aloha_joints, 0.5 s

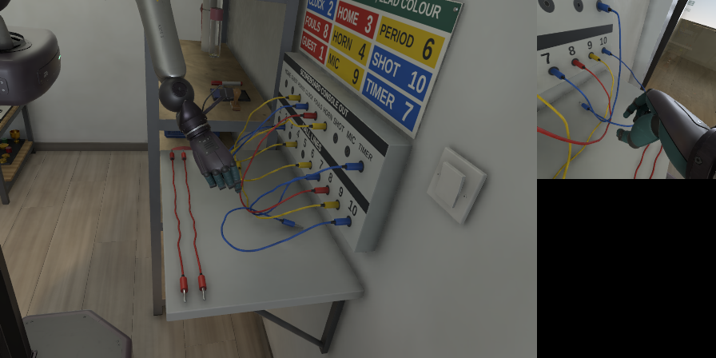R joints -40 76 -39 113 16 -17 101, 521 -65 133, 41 11 -91, 26 -97 0, 12, tips 15 27 125, 15 67 125, 6 43 74, -10 41 66, -22 39 60. Torso joints 941. Base. Camera 350 -807 607, 28 81 -51, 96 -25 13
[-0.705, 1.328, -0.686, 1.980, 0.275, -0.290, 1.763, 0.13, 0.015, 0.027, 0.125, 0.015, 0.067, 0.125, 0.006, 0.043, 0.074, -0.010, 0.041, 0.066, -0.022, 0.039, 0.060, 0.941, 0.000, 0.000, 0.000]

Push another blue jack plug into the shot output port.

[-0.695, 1.377, -0.679, 1.926, 0.295, -0.280, 1.767, 0.13, 0.015, 0.028, 0.125, 0.015, 0.066, 0.125, 0.006, 0.043, 0.074, -0.010, 0.041, 0.065, -0.021, 0.039, 0.059, 0.941, 0.000, 0.000, 0.000]
